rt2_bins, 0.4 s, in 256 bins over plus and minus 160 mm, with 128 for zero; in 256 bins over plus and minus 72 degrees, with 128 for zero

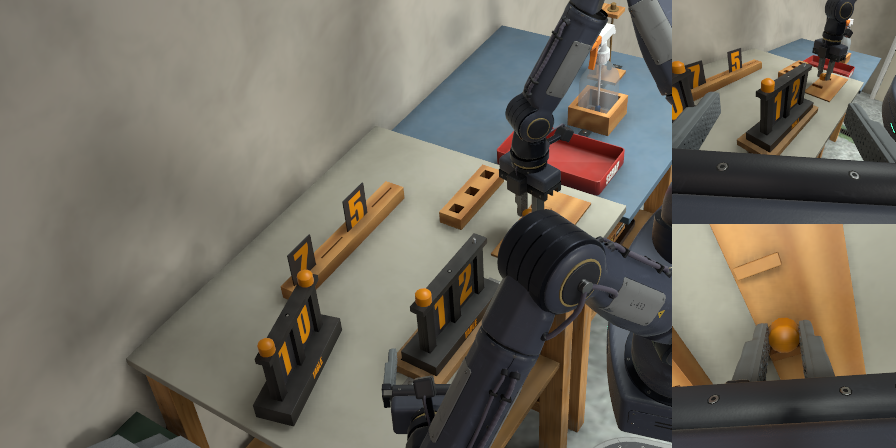R 371 -215 43, 0 0 -100, -88 47 0, 25. L 373 333 240, 29 -95 -12, -96 -29 0, 110. Base. Camera 56 1143 1259, 36 -67 -65, -92 -37 -13

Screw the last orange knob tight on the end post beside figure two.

0 135 158 161 129 128 186 254 128 128 128 128 128 128 0 128 128 128
